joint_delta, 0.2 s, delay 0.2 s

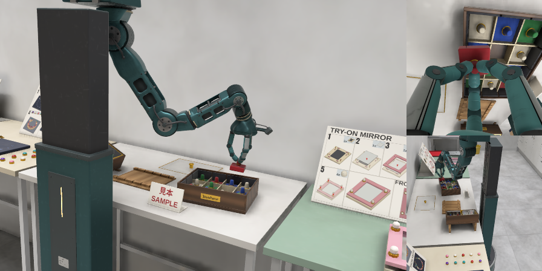R joints 66 27 95 26 -97 141, 305 -399 139, -7 4 -100, -95 30 8, 7, tips 0 -11 152, 11 6 153, -10 6 152. Torso joints 770. Base. Camera -971 -890 538, 87 44 -23, 46 -88 6

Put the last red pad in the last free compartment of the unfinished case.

R569466537494456488493t500512494i483489489m516492490
